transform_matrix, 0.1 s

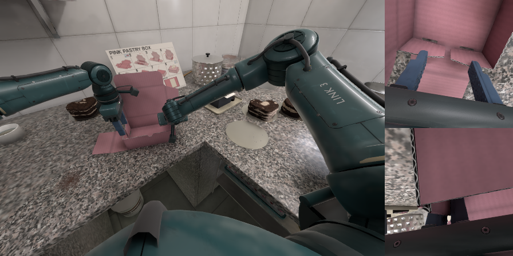R 586 -53 38, 71 1 -70, -1 100 0, 6. L 556 147 72, 0 -1 -100, -100 -1 0, 60. Base. Head -15 42. Camera 107 -23 413, 72 -19 -67, -26 -97 0
right matrix: -0.703 -0.008 0.711 0.586 -0.007 1.000 0.005 -0.053 -0.711 -0.001 -0.703 0.038; gripper: 0.006
left matrix: 0.007 -1.000 0.005 0.556 -1.000 -0.007 -0.006 0.147 0.006 -0.005 -1.000 0.072; gripper: 0.060
base: 0.000 0.000 0.000
head: -0.264 0.734

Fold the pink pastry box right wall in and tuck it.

right matrix: -0.708 -0.004 0.706 0.587 -0.005 1.000 0.000 -0.054 -0.706 -0.004 -0.708 0.031; gripper: 0.007
left matrix: 0.006 -1.000 -0.004 0.556 -1.000 -0.006 -0.005 0.147 0.004 0.004 -1.000 0.063; gripper: 0.061
head: -0.266 0.733
